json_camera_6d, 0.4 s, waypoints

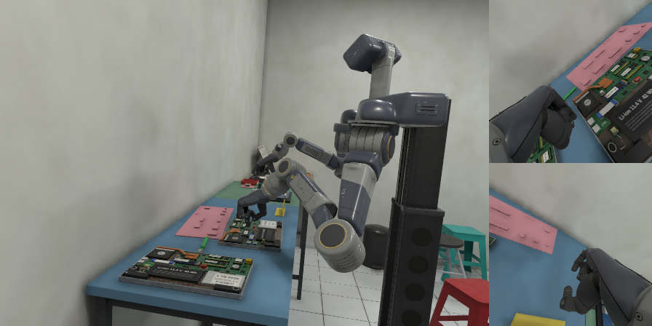R 89 85 1586, -7 99 10, -93 -10 36, 20, tips 17 23 107, 17 71 108, 7 44 74, -10 40 66, -21 40 59. L 13 199 1078, -12 96 24, 92 20 -32, 0, tips 21 -44 80, 17 -48 125, 6 -43 74, -10 -41 66, -22 -39 60. Base. Camera 404, 7 -99 -11
{"right": {"position": [0.089, 0.085, 1.586], "rotation": [-0.364, 0.073, -0.929, -0.929, -0.099, 0.356], "gripper": 0.020, "thumb": [0.017, 0.023, 0.107], "index": [0.017, 0.071, 0.108], "middle": [0.007, 0.044, 0.074], "ring": [-0.010, 0.040, 0.066], "little": [-0.021, 0.040, 0.059]}, "left": {"position": [0.013, 0.199, 1.078], "rotation": [0.360, -0.185, 0.915, 0.925, 0.200, -0.324], "gripper": 0.000, "thumb": [0.021, -0.044, 0.080], "index": [0.017, -0.048, 0.125], "middle": [0.006, -0.043, 0.074], "ring": [-0.010, -0.041, 0.066], "little": [-0.022, -0.039, 0.060]}, "base": [0.000, 0.000, 0.000]}

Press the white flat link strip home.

{"right": {"position": [0.091, 0.083, 1.592], "rotation": [-0.369, 0.076, -0.926, -0.927, -0.099, 0.361], "gripper": 0.019, "thumb": [0.017, 0.023, 0.107], "index": [0.017, 0.071, 0.108], "middle": [0.007, 0.044, 0.073], "ring": [-0.010, 0.040, 0.066], "little": [-0.022, 0.040, 0.059]}, "left": {"position": [0.030, 0.211, 1.149], "rotation": [0.434, -0.190, 0.881, 0.890, 0.240, -0.387], "gripper": 0.000, "thumb": [0.021, -0.044, 0.080], "index": [0.017, -0.048, 0.125], "middle": [0.006, -0.043, 0.074], "ring": [-0.010, -0.040, 0.066], "little": [-0.022, -0.039, 0.060]}, "base": [0.000, 0.000, 0.000]}
